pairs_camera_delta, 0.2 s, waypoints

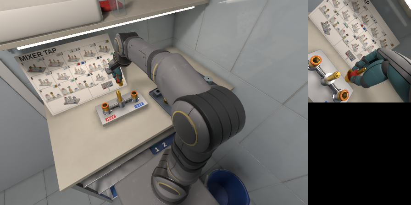R -154 -105 599, 1 64 77, -65 -58 49, 10, tips 12 27 104, 20 48 106, 5 51 105. Base. Head -34 50. Camera 592, 0 -64 -76

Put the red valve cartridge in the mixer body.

position x=-56 y=+31 z=-10 rotation rx=+0.0 ry=-5.3 rz=-6.0 grip=-10 thumb thumb_x=+2 thumb_y=+12 thumb_z=-3 index index_x=-2 index_y=-8 index_z=-3 middle middle_x=+0 middle_y=-5 middle_z=-2 | base forward=+0 left=+0 turn_left=+0.0 | head pan=-0.1 tilt=+0.0
